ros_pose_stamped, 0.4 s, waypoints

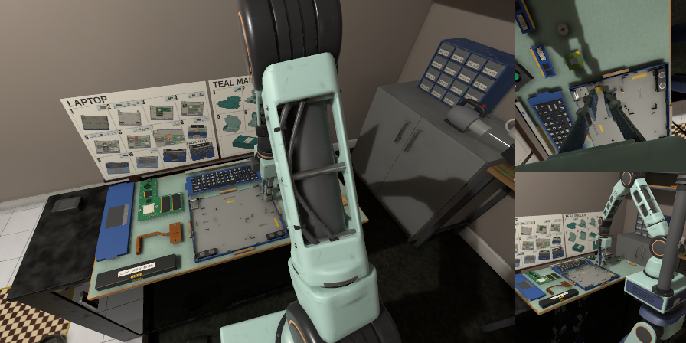R 477 -28 65, 0 0 -100, -100 -6 0, 15. Base. Camera -2 117 686, 68 -16 -72, -23 -97 0
pose: {position: {x: 0.4771, y: -0.0284, z: 0.0649}, orientation: {x: 0.727, y: -0.686, z: 0.003, w: 0.000}}
gripper: {position: 0.0149}
base: {forward: 0.0000, left: 0.0000, turn_left: 0.000}

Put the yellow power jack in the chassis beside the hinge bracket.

pose: {position: {x: 0.4779, y: -0.0286, z: 0.0540}, orientation: {x: 0.724, y: -0.689, z: 0.003, w: 0.000}}
gripper: {position: 0.0089}
